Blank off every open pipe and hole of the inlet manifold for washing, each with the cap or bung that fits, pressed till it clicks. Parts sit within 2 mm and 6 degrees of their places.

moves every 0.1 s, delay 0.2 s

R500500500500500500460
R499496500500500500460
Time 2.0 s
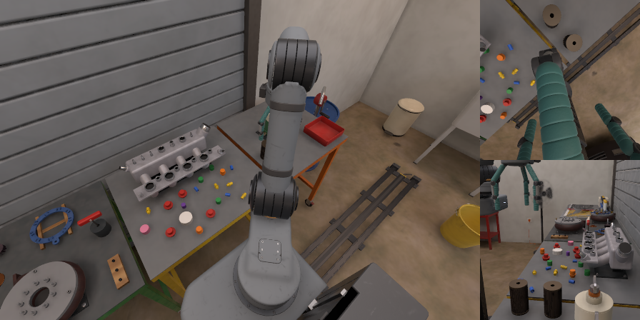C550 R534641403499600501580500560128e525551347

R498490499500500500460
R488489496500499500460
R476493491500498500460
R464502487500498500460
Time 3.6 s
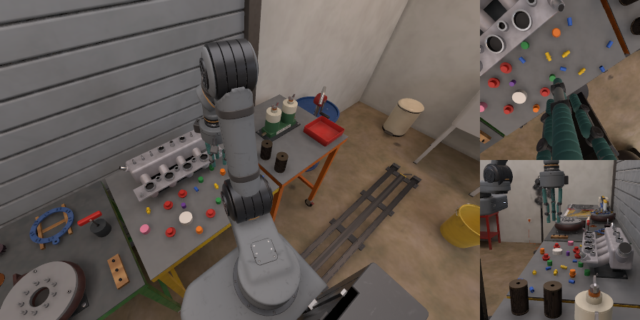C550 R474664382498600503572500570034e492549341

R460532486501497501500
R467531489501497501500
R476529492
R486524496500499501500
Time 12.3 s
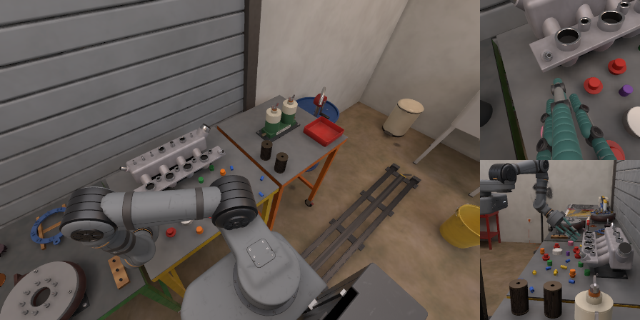C550 R403707353471559575569459559034e424605298

R497505508
hold
hold
hold
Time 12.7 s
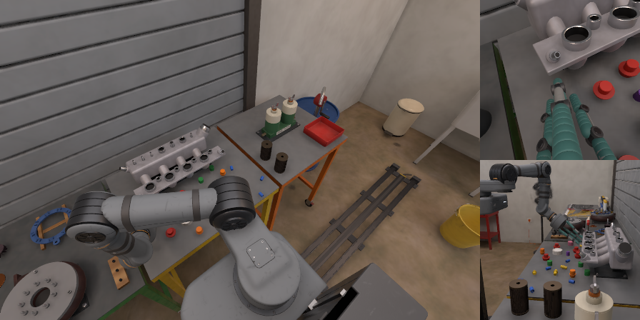C550 R400710356470557576570459558034e423609300

R497505506
R494510513
R494511516
R494510513
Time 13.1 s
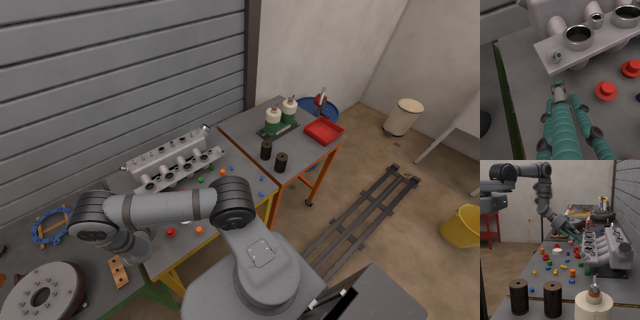C550 R399712359470557576570459558034e423611303

R497507509
R498504506
R499502504
hold
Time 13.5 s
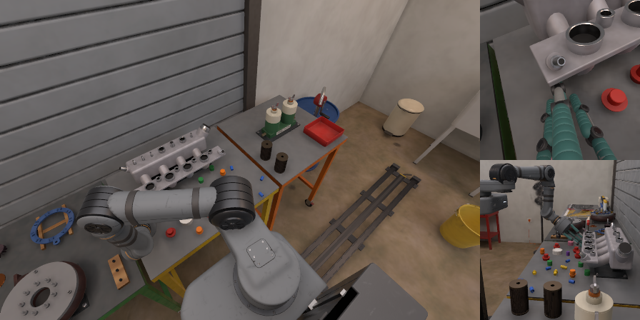C550 R397715363470557576570459558034e422614307

hold
R500500499
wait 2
R500501500500500500480
R500502500
hold
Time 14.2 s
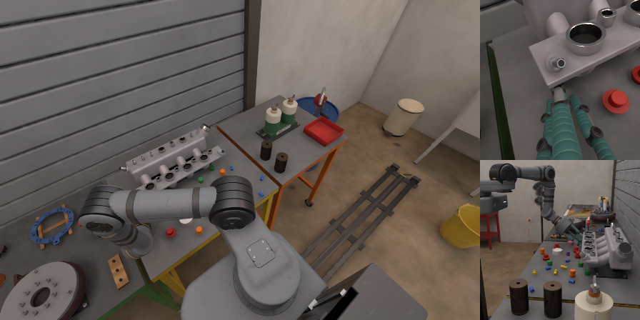C550 R397716364470557576570459558034e423614308

hold
hold
hold
R505500497
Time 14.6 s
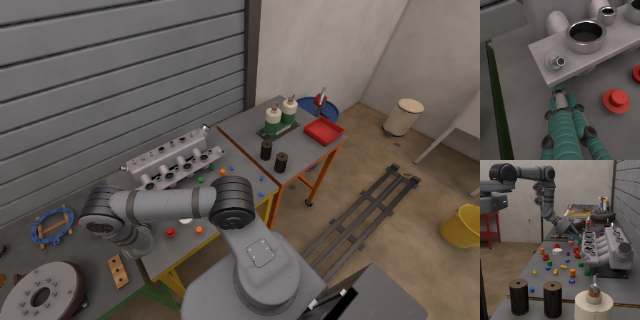C550 R397716364470557576570459558016e423615308

R510499494500500500497
R518499489
R525499486
R527500485500500500500
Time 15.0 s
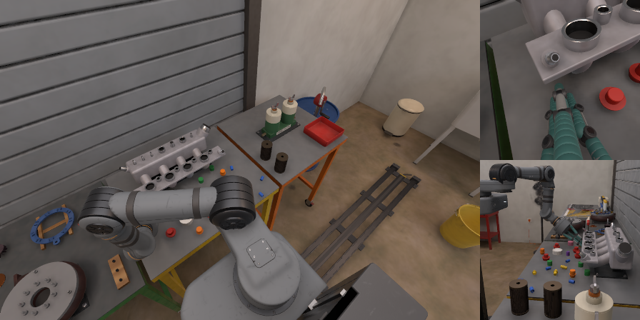C550 R400716362470557576570459558015e423614305

R527500485
R523500487
R518500490
R512501493
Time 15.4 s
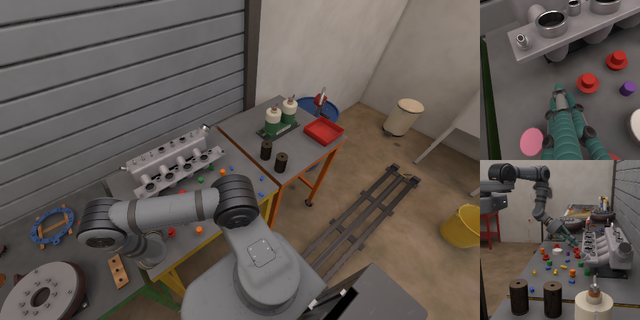C550 R412716355469557576570459559015e426615296

R507502496
R504502498
hold
R500500500
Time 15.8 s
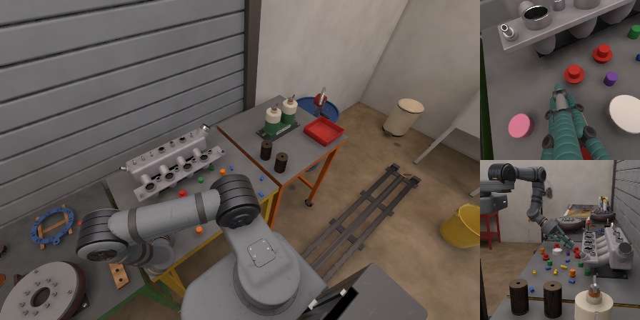C550 R416716352470557576570459559015e427616293

hold
R500500500500500500519
R500498499
R501495498
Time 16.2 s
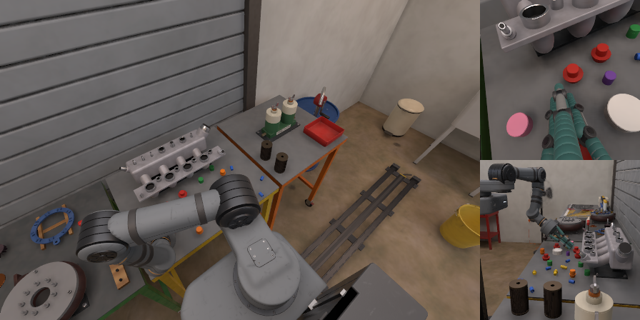C550 R416716352470557576570459559017e427616292

R502492493
R504491488
R506490486
R506490487
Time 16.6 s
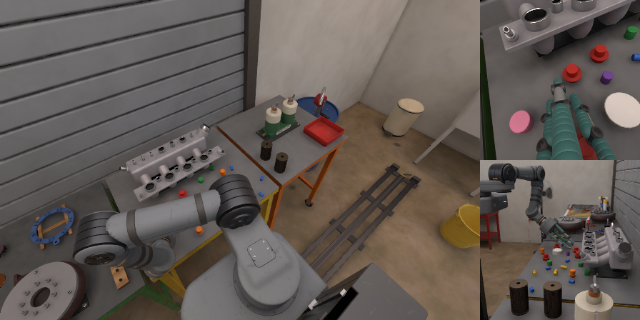C550 R417713349470557576570459559034e427613289

R503493492
R501498497
hold
hold
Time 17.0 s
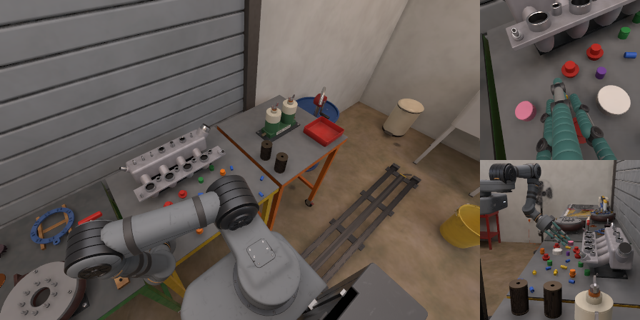C550 R419710345470557576570459559034e428611284

R503496496500501500496
R507492492499502499500
R517488494496505494500
R528485500493509490500
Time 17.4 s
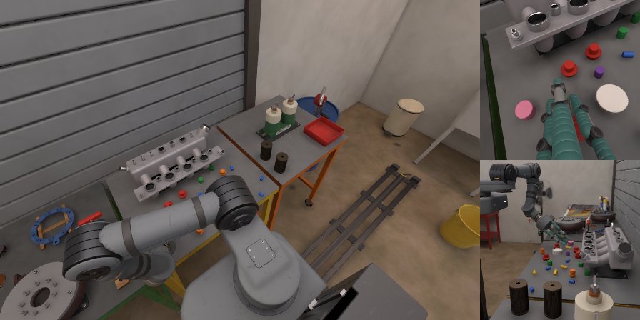C550 R421709344471558576570459558030e429609281

R538486510490513486500
R545488519489514484500e499460545
R547491525488512484500e505465557
R547493527488510485500e515471561
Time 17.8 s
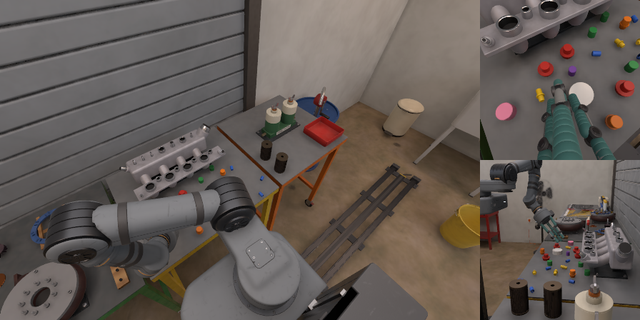C550 R436702347495571570571454552030e428592292

R546494528487507488500e528472564
R545496528486504491500e541477563
R543497528485501495500e550479562
R542499528484500499500e559480562
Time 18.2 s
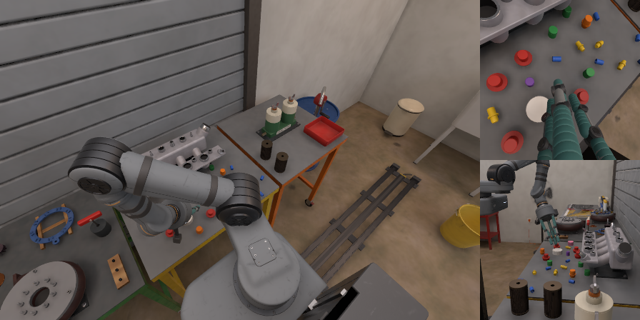C550 R456699358516583553568452555030e441579319

R541501528482499502500e569481562
R540503528481497505500e574484560
R539506528479497509500e576491561
R538510526478498511500e574498560
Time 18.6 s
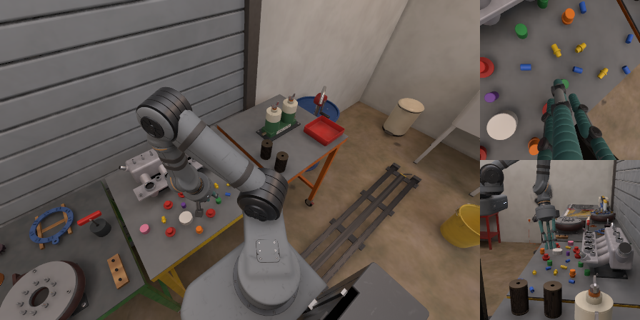C550 R474700370513595530568470567030e469571345

R529515521481499511500
R519518514486499509500
R509517507493500505500
R501514503
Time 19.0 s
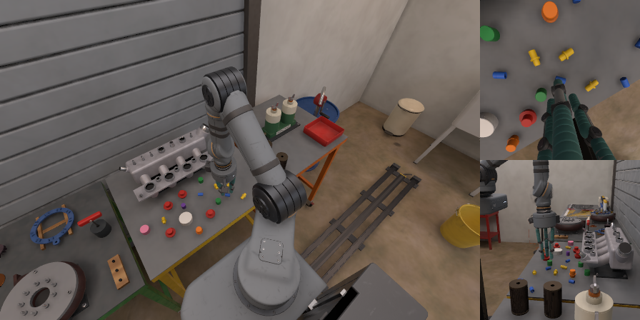C550 R487707379497600503569500573030e494575367

R499508500500500500500
hold
hold
hold
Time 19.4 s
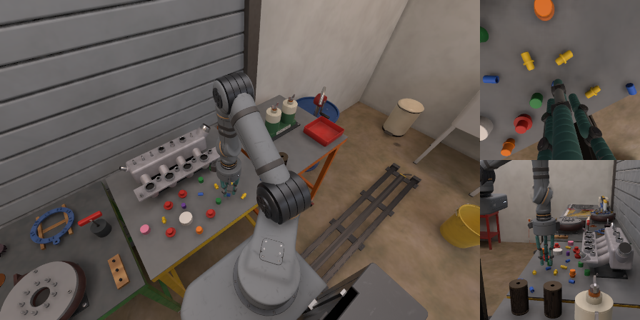C550 R487710380496600501569503572030e496579370

R503504500
R505509500
R506511500
R504510501501500500500
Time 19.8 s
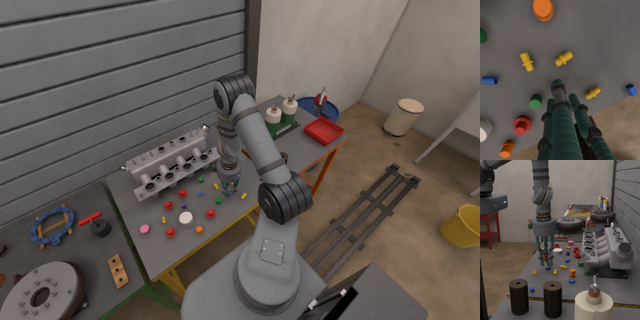C550 R488712380496600501569502572030e497581370

R502510500
R500510500
R500508500
R500505501
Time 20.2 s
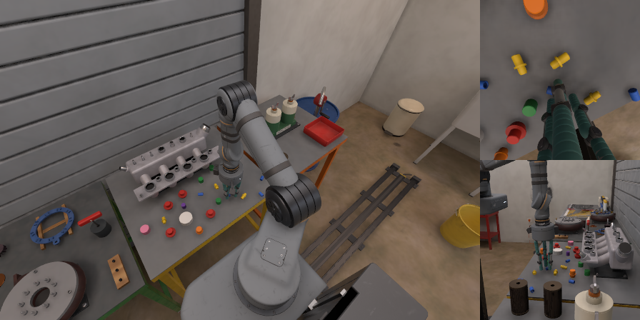C550 R489717380496600501569502572030e498585369

hold
hold
R500500500500500500470
hold
hold
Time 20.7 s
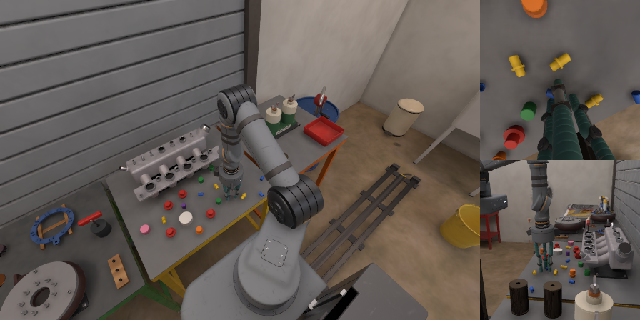C550 R490718380496600502569502572030e499586369

hold
hold
hold
hold
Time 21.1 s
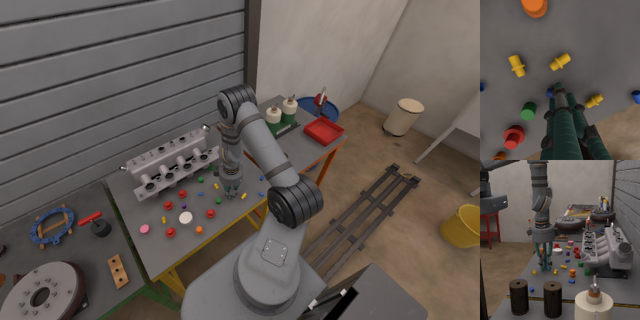C550 R490718380496600501569502572018e499586369

hold
R500499500
R500494500
R499486500499500501500
